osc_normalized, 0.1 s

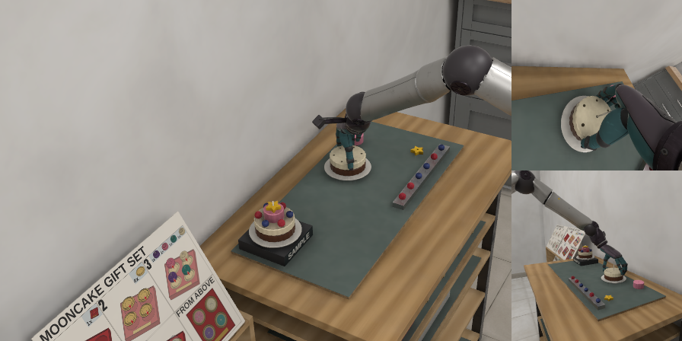R 729 84 57, 0 -1 -100, 81 -58 0, 87, tips 15 -3 124, 21 99 125, 4 99 125, -12 95 122, -28 95 107. Camera -394 1334 1191, 63 -52 -57, -68 -73 -8

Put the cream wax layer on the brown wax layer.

[0.000, 0.000, 0.000, 0.000, 0.000, 0.000, -0.50, 0.000, -0.036, 0.001, 0.000, 0.022, -0.006, 0.002, 0.011, -0.004, 0.000, 0.000, 0.000, 0.000, 0.000, 0.000]
